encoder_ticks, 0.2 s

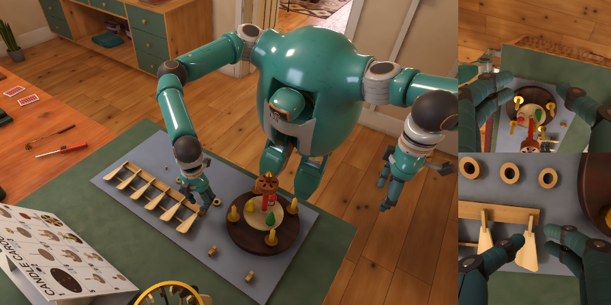R joints 95 38 -80 74 94 -82 -44, 538 -83 86, -5 2 -100, -16 99 3, 21, tips 0 -20 145, 12 18 147, -12 18 147. L joints 92 96 -57 110 -69 102 49, 392 365 306, 0 0 -100, 99 17 0, 50, tips 0 34 145, 12 -33 147, -12 -33 147. Torso joints 467. Base. Camera 946 321 850, -59 -41 -69, -58 81 0
3124,2483,1136,2890,3118,1119,1543,21,0,-20,145,12,18,147,-12,18,147,3099,3140,1395,3297,1258,3210,2609,50,0,34,145,12,-33,147,-12,-33,147,467,0,0,2048

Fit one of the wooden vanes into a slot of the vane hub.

3117,2479,1130,2888,3106,1126,1551,22,0,-20,146,12,19,147,-12,19,147,3098,3140,1395,3297,1258,3210,2609,50,0,34,145,12,-33,147,-12,-33,147,467,0,0,2048
